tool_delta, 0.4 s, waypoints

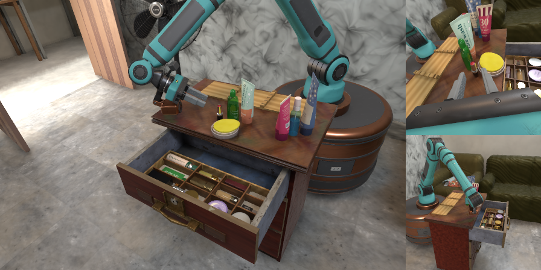R -37 444 807, 87 47 -15, -16 0 -99, 36. Camera 1152, -5 59 80, 100 8 0

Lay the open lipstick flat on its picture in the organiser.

R501500549500500500490
